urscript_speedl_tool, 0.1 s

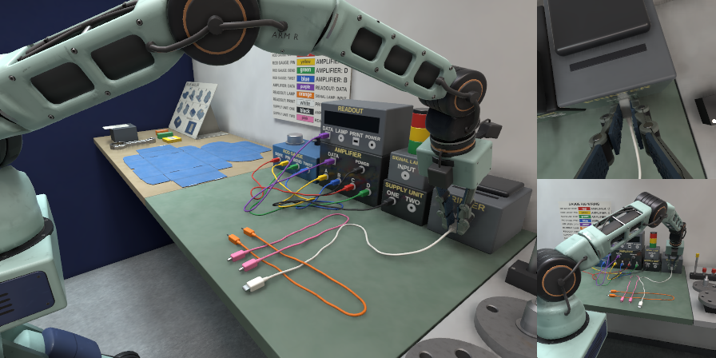R 358 298 546, 33 91 25, 58 1 -81, 15. Base. Camera 355, -1 35 94, 100 3 0

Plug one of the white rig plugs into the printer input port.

speedl(in_tool([0.004, 0.008, -0.008, -0.04, -0.03, 0.00]), a=5)
rq_move(201)
set_base([0.000, 0.000, 0.00])
